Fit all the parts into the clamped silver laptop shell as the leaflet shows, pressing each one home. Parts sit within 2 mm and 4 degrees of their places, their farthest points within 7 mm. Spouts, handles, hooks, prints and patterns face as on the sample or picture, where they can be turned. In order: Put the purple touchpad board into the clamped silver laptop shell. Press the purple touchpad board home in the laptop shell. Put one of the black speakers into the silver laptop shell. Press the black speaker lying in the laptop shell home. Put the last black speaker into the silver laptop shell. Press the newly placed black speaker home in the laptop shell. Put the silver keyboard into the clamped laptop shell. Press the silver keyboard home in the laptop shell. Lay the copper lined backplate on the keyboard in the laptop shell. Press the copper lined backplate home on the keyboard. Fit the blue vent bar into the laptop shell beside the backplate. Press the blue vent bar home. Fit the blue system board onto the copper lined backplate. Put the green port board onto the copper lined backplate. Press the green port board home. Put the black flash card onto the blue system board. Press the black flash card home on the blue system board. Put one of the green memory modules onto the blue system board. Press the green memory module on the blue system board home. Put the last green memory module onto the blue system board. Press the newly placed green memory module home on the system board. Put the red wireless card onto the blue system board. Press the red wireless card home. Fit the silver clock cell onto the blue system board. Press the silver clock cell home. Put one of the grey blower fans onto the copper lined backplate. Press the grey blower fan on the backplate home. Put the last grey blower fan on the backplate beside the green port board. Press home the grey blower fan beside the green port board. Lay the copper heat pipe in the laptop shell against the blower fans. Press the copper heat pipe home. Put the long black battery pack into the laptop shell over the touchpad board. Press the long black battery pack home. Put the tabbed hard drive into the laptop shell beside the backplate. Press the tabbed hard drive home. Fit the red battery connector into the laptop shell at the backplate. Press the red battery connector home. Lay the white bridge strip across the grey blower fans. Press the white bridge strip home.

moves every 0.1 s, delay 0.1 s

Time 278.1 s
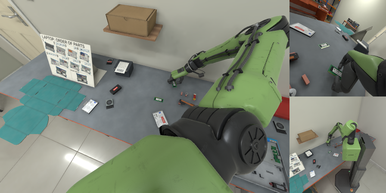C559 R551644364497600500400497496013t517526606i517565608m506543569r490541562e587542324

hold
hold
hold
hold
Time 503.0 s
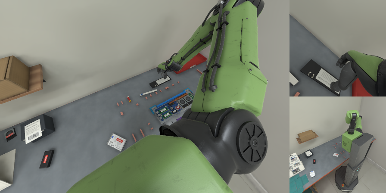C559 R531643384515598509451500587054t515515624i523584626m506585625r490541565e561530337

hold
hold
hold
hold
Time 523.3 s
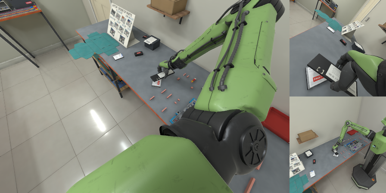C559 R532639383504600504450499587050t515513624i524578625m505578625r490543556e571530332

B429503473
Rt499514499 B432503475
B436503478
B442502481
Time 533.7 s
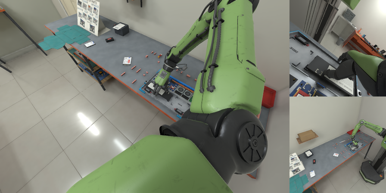C559 R524638348495600502437499422053t570554609i526623614m506622623r488555609e558529338

Rt487549465m499527483r494589488
Rt489521485m499510491r498539484
Rt493504499i497496505m500502498r500510493
Rt498489508i491468523m499468517r501484511
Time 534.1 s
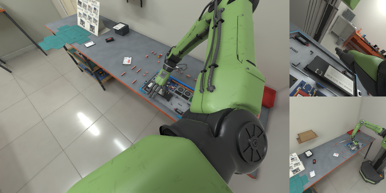C559 R524638348495600502437499422030t561600576i526641600m504649606r483638604e558529338

Rt489476512i490435529m500417511r503439514
Rt479462509i494421519m501403477r506408484
Rt467455497i499439504m502431455r506423452
Ri500469497r504463450
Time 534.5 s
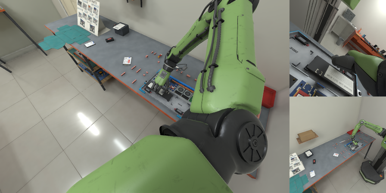C559 R524638348495600502437499422000t544572589i516571629m505556605r488558607e558529338

Rt483481494i500491498
Rt493494497i500497499m500498493r501500492
Rt497498498i501496499m500500495
R500500501t498498499i501496499m500500496r500500499
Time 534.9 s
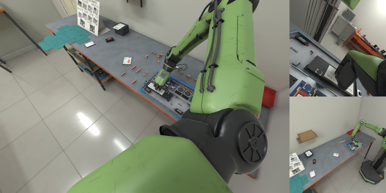C559 R524638348495600502437499422000t522546581i517550625m506543576r490540566e558529338

R499500502501500499500
R499500502
hold
hold
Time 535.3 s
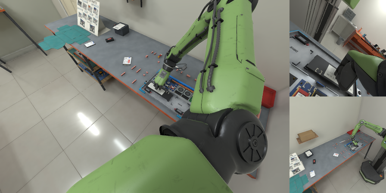C559 R524638349496600503437500422000t521544580i518548625m506543575r490540566e557528338

hold
hold
R500499500
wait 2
R495498504503496499500
R488496509505493497500
R480494513508489495500
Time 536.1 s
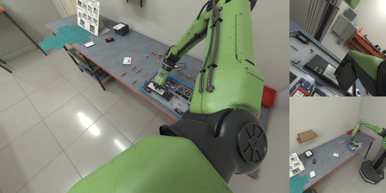C559 R523638350496600505440502420000t521544580i518548625m506543575r490540566e556528338

R476494515509487494500
R478495513508487495500
R482496510506490496500
R490497505504494498500
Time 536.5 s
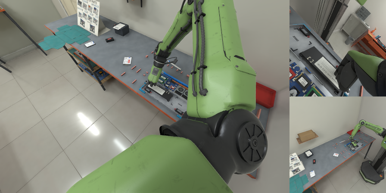C559 R514636357503599516456516412000t521544580i518548625m506543575r490540566e539523340

hold
hold
hold
R501502500
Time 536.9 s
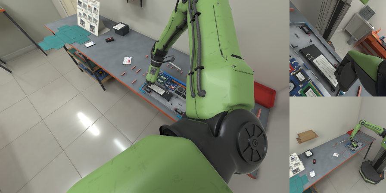C559 R513635357502598518458517411000t521544580i518548625m506543575r490540566e537522340

R500508500500500500500e501508500
R500513500e501513500
R500513500e501514500
R500507500e500507500
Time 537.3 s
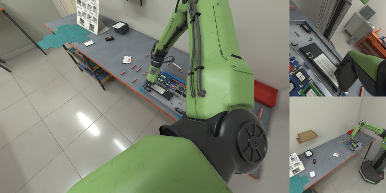C559 R513636357502598518458517411000t521544580i518548625m506543575r490540566e537522340

hold
Ri499502501
R500501500
Ri499503501
hold
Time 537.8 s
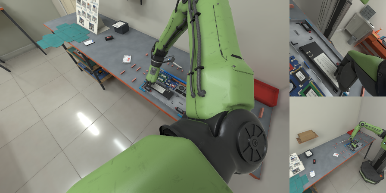C559 R513635357502598518458517411000t521544580i518546624m506543575r490540566e537522340

Ri499504501
R500502500
Ri499505502
Ri499505502
hold
Ri499506502
hold
Ri498507502
hold
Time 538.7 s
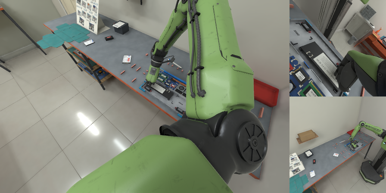C559 R513635357503598518458517411000t521544580i518546624m506543575r490540566e537522341

R501502501i498508502
R502502502
R502502502
R502502502i498508502
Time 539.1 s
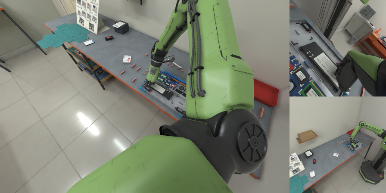C559 R513635358502598518458517411000t521544580i517547624m506543575r490540566e537522341

R502502502i498508502
R502502502
hold
hold
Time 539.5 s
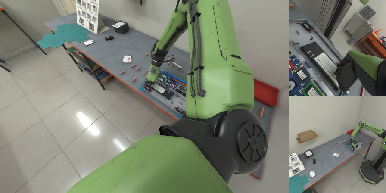C559 R513635358502598518458517411000t521544580i517549625m506543575r490540566e537523341

R502503502
R502503502500501501500
R503503503
R503503503
hold
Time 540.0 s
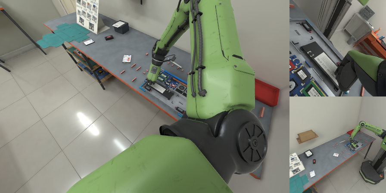C559 R514634359501599517457516411000t521544580i517551625m506543575r490540566e539522341

Ri499504501
Ri499503501
hold
Ri500501500
hold
R502502501i500502500
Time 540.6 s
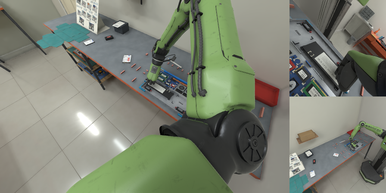C559 R514634359501599517457516411000t521544580i517552626m506543575r490540566e539522341

Ri500501500
hold
R500501500i500499500
Ri500499500
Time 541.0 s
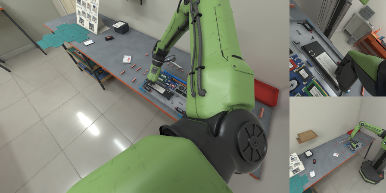C559 R514635359502598517457516411000t521544580i517551625m506543575r490540566e539523341

Ri500499500
Ri500499500
R500500501i500498500
R501500501
R501500501499500500500
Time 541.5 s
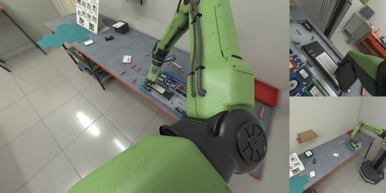C559 R514636359502598518457517411000t521544580i517549625m506543575r490540566e539523341

R502500501
hold
hold
hold
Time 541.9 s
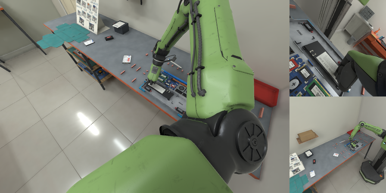C559 R515636359502599517457516411000t521544580i517547624m506543575r490540566e539524341

R499499500
R499496500e500496500
R500492500e500492500
R500492500e501492500
hold
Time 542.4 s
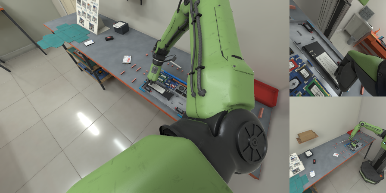C559 R515635359502599517457516411000t521544580i517547624m506543575r490540566e539523340

hold
hold
hold
hold
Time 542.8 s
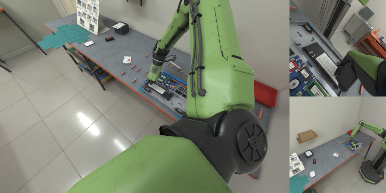C559 R515635359502599517457516411000t521544580i517547624m506543575r490540566e539523340

R505500494497502501500
R511502488493504502500
R517503481489506502500
R520503478487506503500
R518502479488506503500
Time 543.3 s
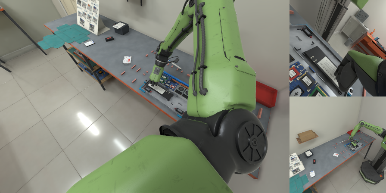C559 R520636353500600506451505413000t521544580i517547624m506543575r490540566e547526340

R513501483491505502500
R507500490495503501500
hold
hold
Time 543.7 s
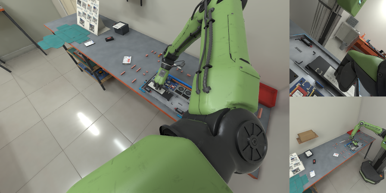C559 R524637347497600495446494416000t521544580i517547624m506543575r490540566e552529340

hold
R500501500
R500504500e499504500
R500506500e499507500
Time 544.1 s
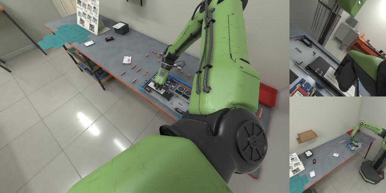C559 R524637347497600495446494416000t521544580i517547624m506543575r490540566e552529340

R500505500e499506500
hold
R500501500500500500500
hold
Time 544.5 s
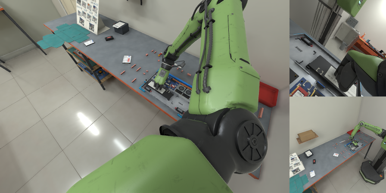C559 R524637347497600495446494416000t521544580i518546624m506543575r490540566e552529340

Ri500503501
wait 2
R501501501i499504501
R502501502
R502501502
Ri499504501
Ri499505501
